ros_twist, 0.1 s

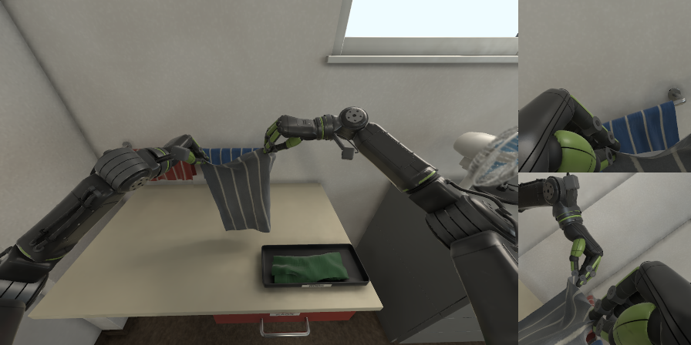R 560 -27 1151, 24 64 -73, -15 77 62, 0, tips 14 44 124, 24 53 126, 4 44 124, -13 47 122, -27 49 109. L 563 167 1115, 53 -37 -77, -84 -9 -53, 0, tips 13 -43 124, 22 -49 125, 2 -48 125, -13 -47 122, -28 -49 109. Base. Head 0 34. Camera 112 0 1379, 82 0 -57, 0 -100 0

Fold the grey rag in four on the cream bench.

right_twist: {linear: {x: 0.005, y: -0.001, z: -0.005}, angular: {x: -0.09, y: -0.11, z: -0.08}}
right_gripper: {position: 0.000}
right_thumb: {thumb_x: 0.000, thumb_y: 0.000, thumb_z: 0.000}
right_index: {index_x: 0.000, index_y: 0.000, index_z: 0.000}
right_middle: {middle_x: 0.000, middle_y: 0.000, middle_z: 0.000}
right_ring: {ring_x: 0.000, ring_y: 0.000, ring_z: 0.000}
right_little: {little_x: 0.000, little_y: 0.000, little_z: 0.000}
left_twist: {linear: {x: -0.004, y: 0.010, z: 0.063}, angular: {x: 0.48, y: -0.25, z: 0.07}}
left_gripper: {position: 0.000}
left_thumb: {thumb_x: 0.000, thumb_y: 0.000, thumb_z: 0.000}
left_index: {index_x: 0.000, index_y: 0.000, index_z: 0.000}
left_middle: {middle_x: 0.000, middle_y: 0.000, middle_z: 0.000}
left_ring: {ring_x: 0.000, ring_y: 0.000, ring_z: 0.000}
left_little: {little_x: 0.000, little_y: 0.000, little_z: 0.000}
cmd_vel: {linear: {x: 0.000, y: 0.000}, angular: {z: 0.00}}
head: {pan: 0.00, tilt: 0.00}
